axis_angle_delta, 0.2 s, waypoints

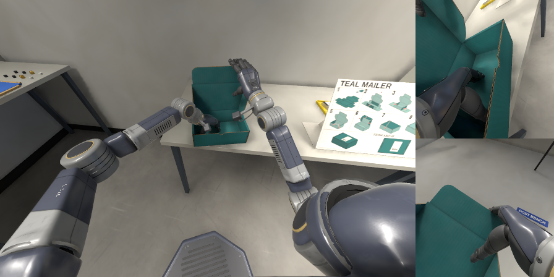R 618 -261 1037, 93 9 -36, 35 9 93, 96, tips 15 -12 123, 21 116 119, 4 107 125, -13 107 122, -29 106 101. L 565 -152 795, 2 -2 -100, -43 90 -2, 96, tips 15 10 122, 21 -105 125, 4 -107 125, -12 -107 122, -27 -103 103. Base. Camera 105 -20 1296, 65 -17 -74, -25 -97 0

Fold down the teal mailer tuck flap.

right position: 0.3 0.1 -3.0; rotation: 0.23 -0.97 0.11 2.3; thumb: 0.0 0.0 0.0; index: 0.0 -1.6 0.6; middle: 0.0 0.0 0.0; ring: 0.0 -0.1 0.0; little: 0.0 -0.1 0.1
left position: -0.2 0.2 -1.1; rotation: 0.69 0.72 -0.03 1.2; gripper: 8.6; thumb: 0.0 -0.4 0.1; index: 0.0 -0.2 -0.1; middle: 0.1 0.5 0.1; ring: -0.1 -0.1 0.0; little: 0.0 -0.1 -0.1
base: 0.0 0.0 0.0
